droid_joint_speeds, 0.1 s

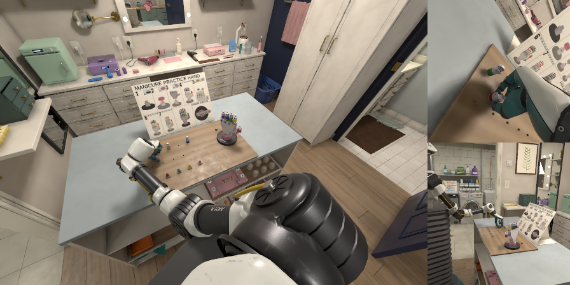R joints 32 -7 64 -34 -66 25, 598 -246 28, -9 -23 -97, 93 -37 0, 6, tips 15 31 124, 16 60 125, 6 44 70, -10 40 62, -21 40 56. Torso joints 375. Base. Head -48 46. Camera 56 -62 677, 45 -52 -73, -74 -67 2

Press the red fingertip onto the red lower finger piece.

[0.01, -0.02, 0.14, 0.02, -0.13, -0.08, 1.00, -0.011, -0.060, 0.026, -0.015, 0.060, 0.030, 0.000, 0.001, -0.017, 0.000, -0.001, -0.017, 0.000, 0.000, 0.000, 0.000, 0.000, 0.000, 0.00, 0.00, 0.00]
